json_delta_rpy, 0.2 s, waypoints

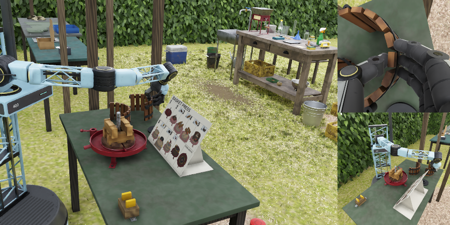R 606 674 134, -47 29 -84, 82 49 -29, 11, tips 0 -17 175, 30 8 177, 0 17 177, -30 18 177. Base. Camera 1347 -1261 909, -28 88 -38, 94 33 6

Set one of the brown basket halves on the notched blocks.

{"arm": {"position": {"x": -0.4, "y": -0.7, "z": 34.5}, "rotation": {"roll": 0.1, "pitch": 0.3, "yaw": 0.1}, "grip": 0.00, "thumb": {"thumb_x": 0.0, "thumb_y": 21.6, "thumb_z": -10.5}, "index": {"index_x": 0.0, "index_y": -10.5, "index_z": -5.0}, "middle": {"middle_x": 0.0, "middle_y": -10.8, "middle_z": -3.9}, "ring": {"ring_x": 0.0, "ring_y": -10.4, "ring_z": -4.0}}, "base": {"forward": -0.1, "left": 0.0, "turn_left": 0.0}}
